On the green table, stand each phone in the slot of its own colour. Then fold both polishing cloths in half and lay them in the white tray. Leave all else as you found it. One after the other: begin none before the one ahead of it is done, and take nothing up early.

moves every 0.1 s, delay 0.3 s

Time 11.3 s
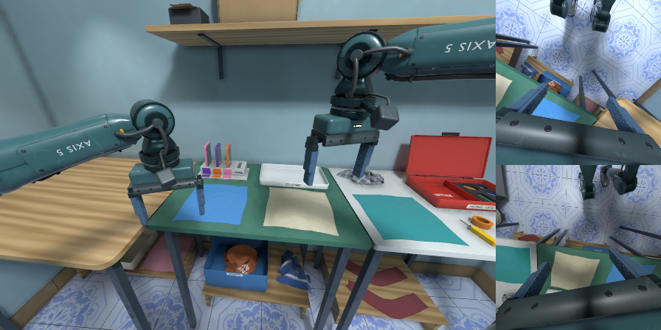C526 R546549333500600499404500473110e601494283 L460572329500600501404500473110e404532282 E485526

hold
B503500498
B511498492
B522497485
B534495477
B544493470
B551491465
B558490460
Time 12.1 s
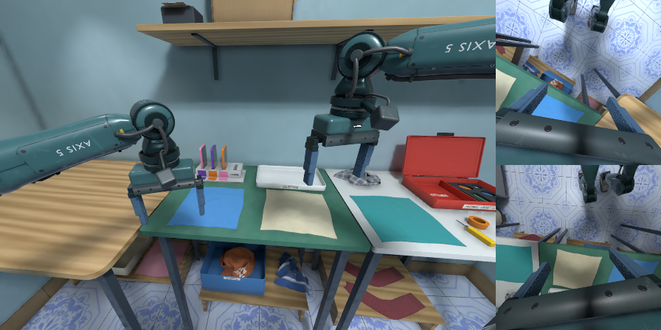C526 R546549333500600499404500473110e601494283 L460572330500600501404500473110e403532282 E485526

B563489457
B566489454
B566488454
B565488454
B562489457
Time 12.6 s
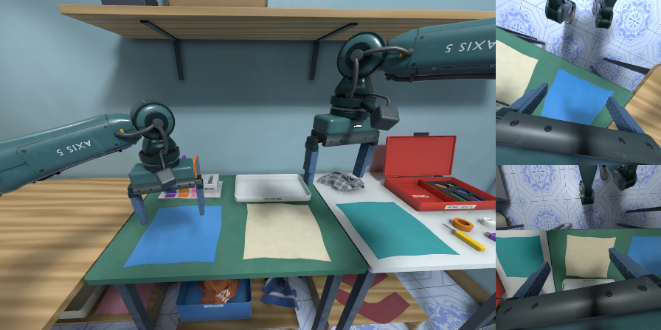C526 R546549333500600499404500473110e601494283 L460572329500600501404500473110e404532281 E485526

B558490460
B551491464
B542493470
B533495477
B523497484
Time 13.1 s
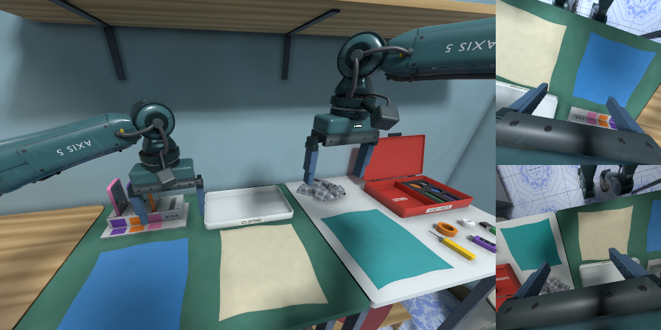C526 R546549333500600499404500473110e601494282 L460573329500600501404500473110e404532281 E485526

B512498492
hold
hold
hold
hold
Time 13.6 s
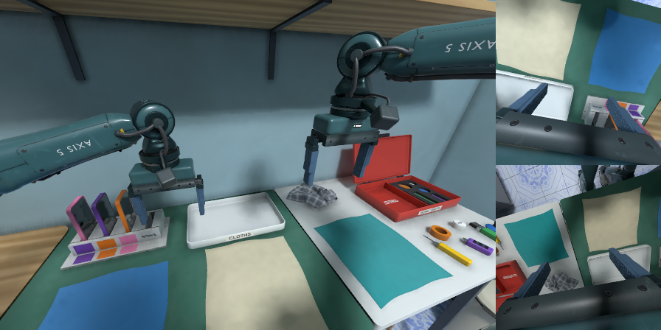C526 R546549333500600499404500473110e601494283 L460572329500600501404500473110e404532281 E485526

hold
E508510
E526534
E547560
E557574
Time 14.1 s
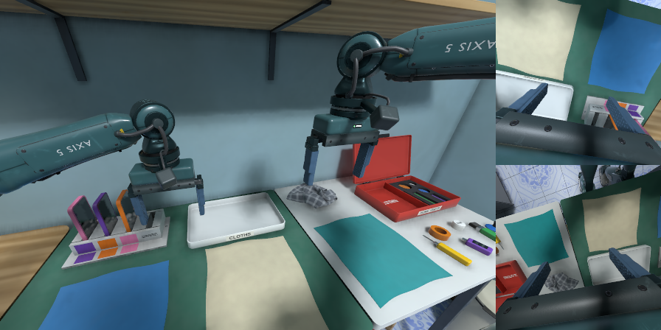C526 R546549333500600499404500474110e601494282 L460572330500600501403500474110e404532282 E485526

E550564
hold
hold
hold
hold
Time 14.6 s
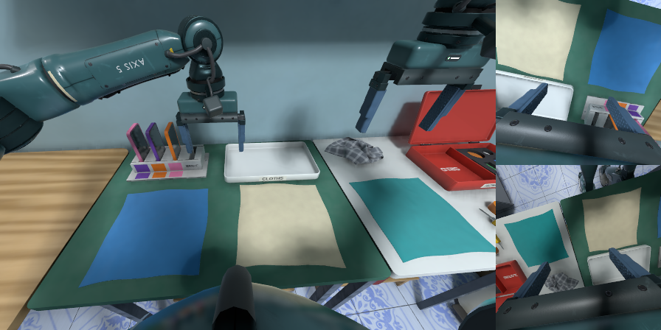C544 R570542321500600499400500497110e611487259 L486566339500600501400500498110e420525306 E499544

hold
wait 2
L489500504501500500494
L475500508501500500481
L459501513502500500500
L449501517503500500476
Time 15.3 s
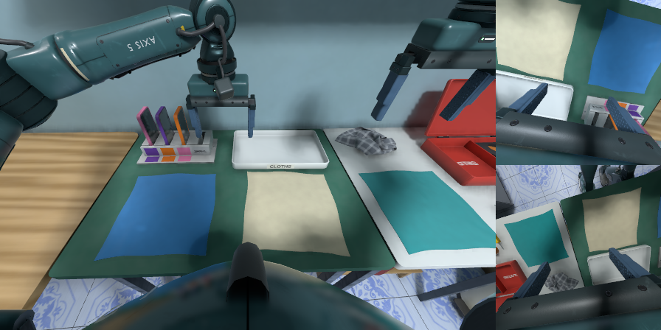C545 R571542320500600499400500499110e612487257 L486565340500600502400500499110e419525307 E500545

L443501519503499500500
L440501520503499500480
L438501521503499500500
L439501520503500500481
L440501520504500500500
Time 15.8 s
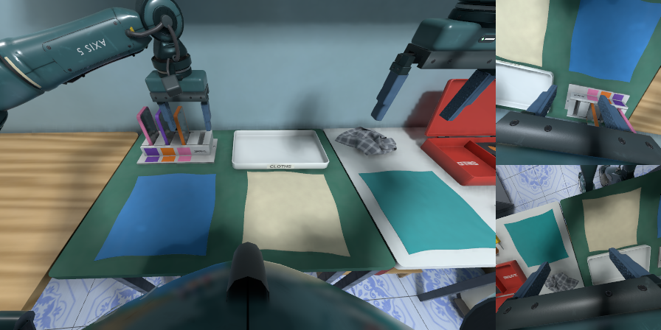C545 R571542320500600499400500499110e612487257 L459566349500600506400500499069e402528299 E500545

L441501520504500500485
L446500518503499500500
L455500515503499501495
L470500510
L482501506
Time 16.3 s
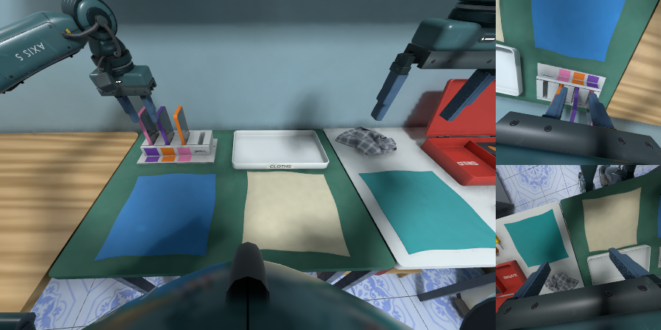C545 R571542320500600499400500499110e612487257 L427566359501599512400501498040e390530290 E500545

L492501503
hold
hold
hold
hold
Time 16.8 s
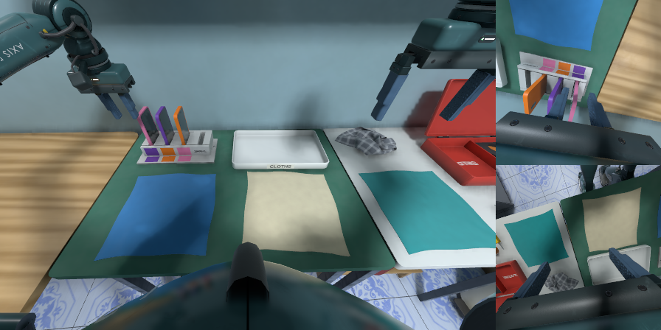C545 R571542320500600499400500499110e612487257 L418566362499599514400500498036e389531289 E500545

hold
L500509512e506498505
L500519525e514503513
L499525532500499500500e520506518
L499527532e522508518
L499523528e522508517
L500518523501500501500
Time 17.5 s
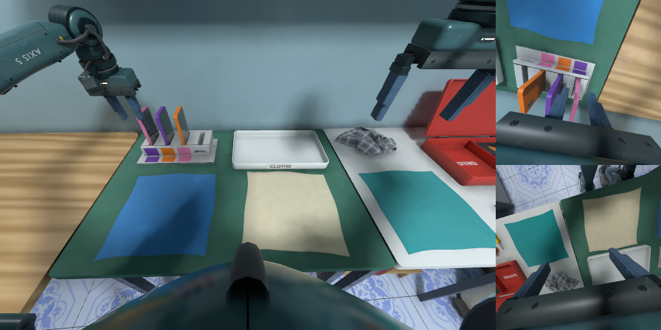C545 R571542320500600499400500499110e612487257 L418573371500599513400500497036e394532294 E500545

L499510513
hold
L500500500
L500500500500500500464
hold
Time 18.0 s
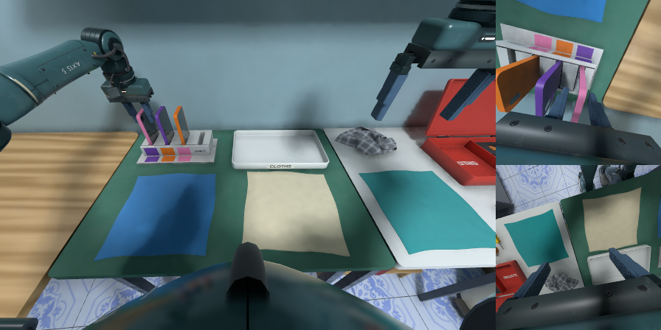C545 R571542320500600499400500499110e612487257 L417580380499599514400499497036e402534300 E500545

hold
hold
hold
hold
L500499500
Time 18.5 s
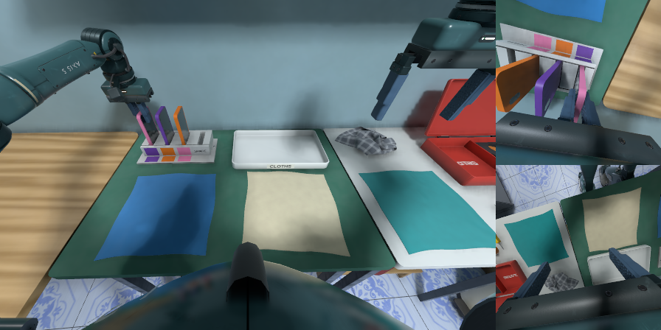C545 R571542320500600499400500499110e612487257 L417580380499599514400499497010e402534300 E500545

L500494500
L500486500
L501476500
L501469499
L502470491
L503475482
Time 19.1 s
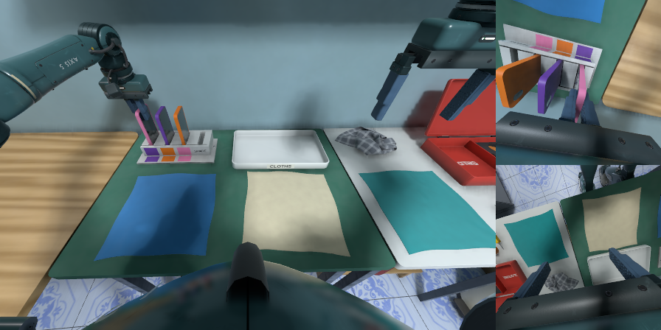C545 R571542320500600499400500499110e612487257 L417575380499599514400499497010e403532300 E500545

L504485467
L508493456
L519498457
L532499465
L545499481
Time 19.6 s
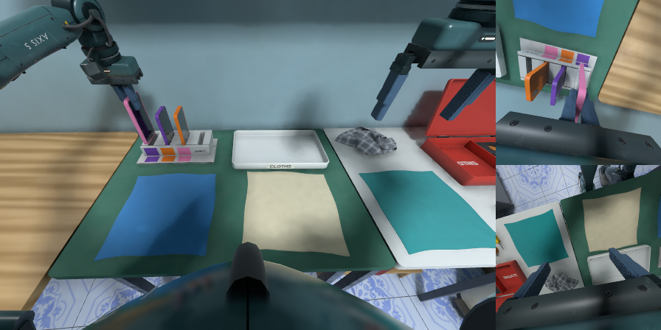C545 R571542320500600499400500499110e612487257 L420565368498599515400499497010e393529292 E500545

L552500494
L556501501
L555501505
L546500517
L536501531
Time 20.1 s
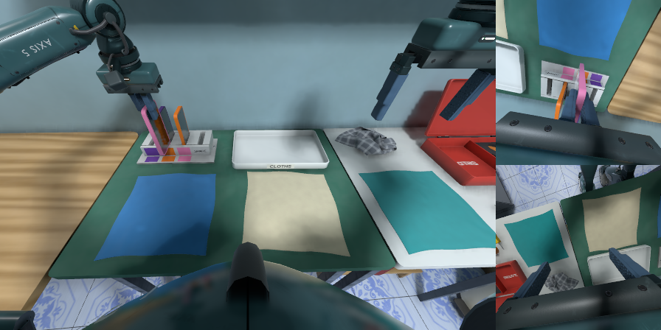C545 R571542320500600499400500499110e612487257 L443565358499599514400499497010e396528295 E500545

L521502543
L510503547
L503508537
L501512523
L499509512
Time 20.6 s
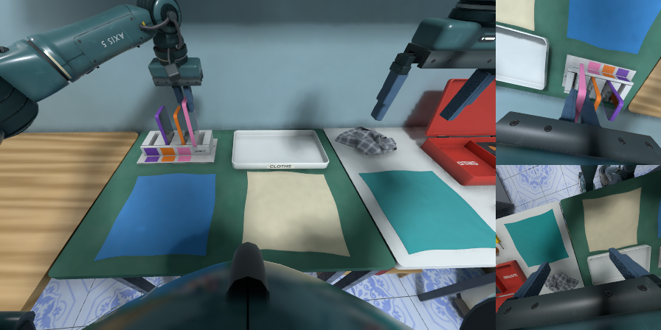C545 R571542320500600499400500499110e612487257 L459566375499599513400500497010e419527307 E500545

hold
hold
hold
hold
L500505500
L499511500
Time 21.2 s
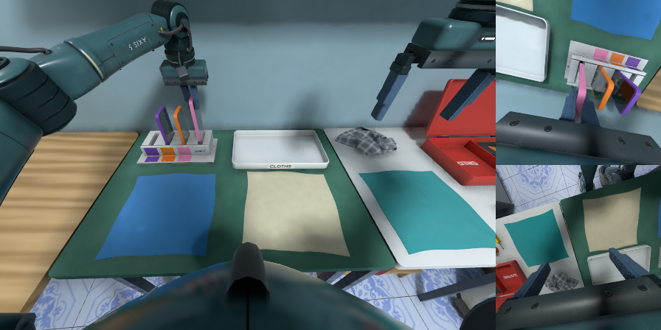C545 R571542320500600499400500499110e612487257 L459569382499599514400499497010e425528309 E500545

L499518501
L499520501
L500518500
L500514500
L500509500
L500504500
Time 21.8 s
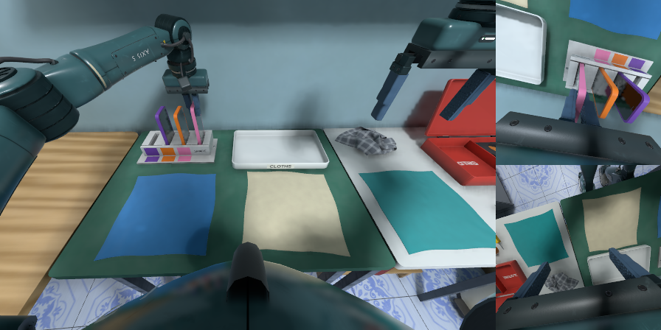C545 R571542320500600499400500499110e612487257 L459577382499599514400499497010e423533309 E500545

L500501500
hold
hold
L500501500500500500524
hold
hold
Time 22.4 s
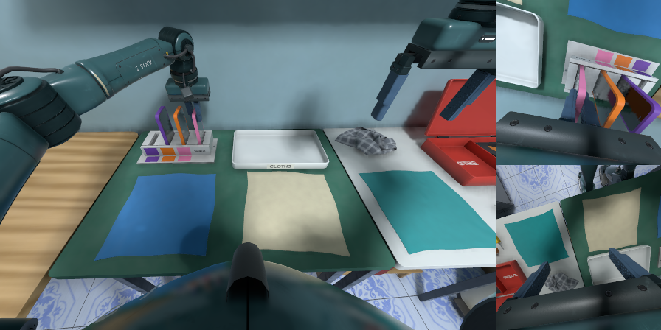C545 R571542320500600499400500499110e612487258 L459580382499599514400500497010e423534309 E500545

hold
hold
hold
L500497500
L500491500
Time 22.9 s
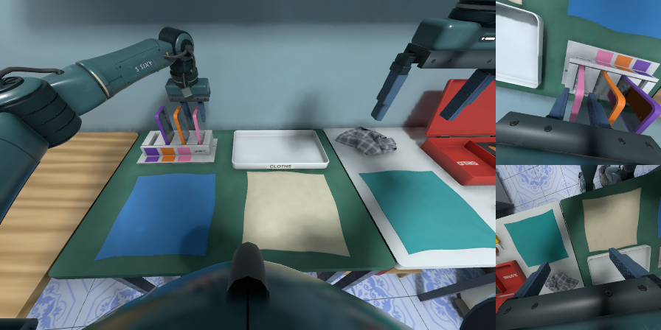C545 R571542320500600499400500499110e612487257 L459581382499599514400500497034e423534309 E500545

L500482500
L500475500
L496473500
L490475499
L476481499
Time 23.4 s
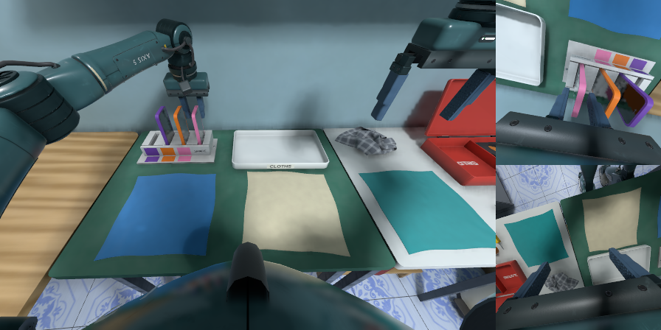C545 R571542320500600499400500499110e612487257 L459574382499599514400499497034e424531309 E500545

L461491499
L452499498
L450503498
L459510499
L474522500
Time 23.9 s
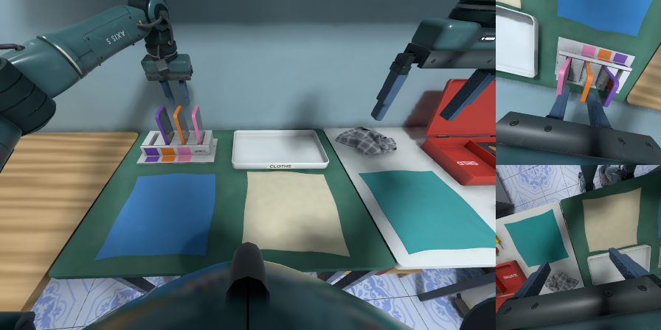C545 R571542320500600499400500499110e612487257 L444566381499599514400499497034e416527306 E500545

L488530500
L495532500
L499524500
L500512500
hold
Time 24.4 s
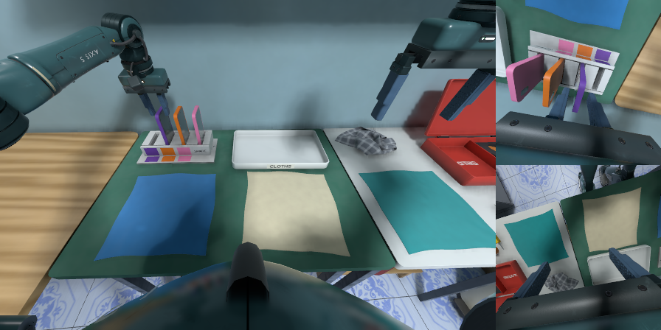C545 R571542320500600499400500499110e612487257 L431578381499599514400499497034e408533303 E500545

hold
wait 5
L500500499
hold
hold
hold
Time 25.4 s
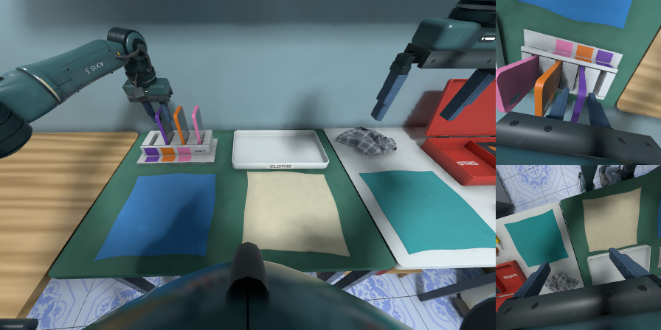C545 R571542320500600499400500499110e612487257 L431581381499599514400499497034e407535303 E500545

L500500500500500500466
hold
hold
hold
hold
hold
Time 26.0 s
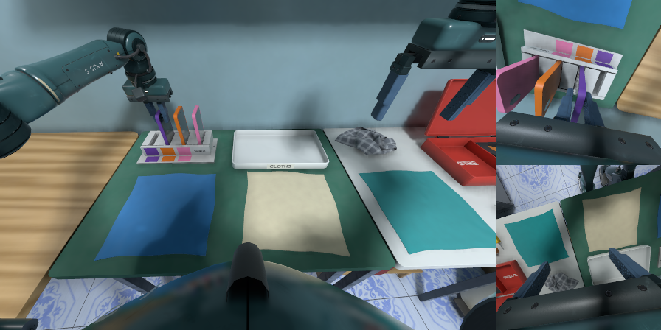C545 R571542320500600499400500499110e612487257 L431581381499599514400499497011e407535303 E500545

L500496500
L500490500
L501481500
L501472500
L497468500
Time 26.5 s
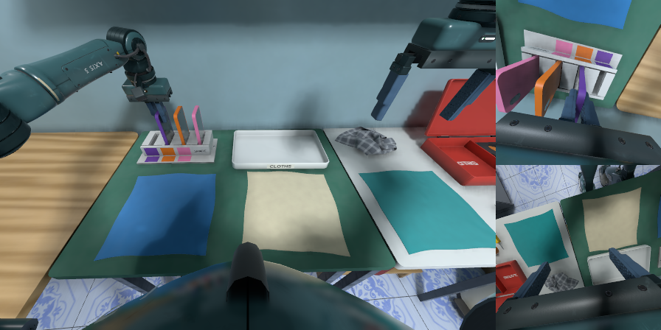C545 R571542320500600499400500499110e612487257 L431579381499599514400499497010e407534303 E500545

L491470500
L481480499
L470492499
L468503499
L478511499
